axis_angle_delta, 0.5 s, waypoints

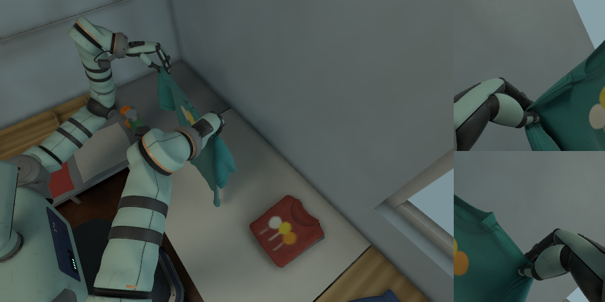R 569 -51 533, 32 31 -89, 92 13 38, 0, tips 12 32 106, 17 42 105, 5 41 106. L 568 222 532, 33 -30 -89, -92 13 -38, 0, tips 11 -35 105, 17 -44 106, 3 -44 106. Base. Camera 416 -377 980, 28 49 -83, 84 -54 -3

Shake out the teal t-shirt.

right position: 0.6 0.3 -0.2; rotation: -0.46 0.89 0.02 0.3; thumb: 0.2 2.1 -0.8; index: -0.1 -1.2 -0.5; middle: 0.0 -0.6 -0.3
left position: 0.6 0.3 -0.3; rotation: -0.45 0.89 -0.03 0.3; thumb: 0.3 -1.9 -0.8; index: -0.1 1.2 -0.5; middle: 0.1 0.7 -0.4
base: 6.3 3.6 0.0
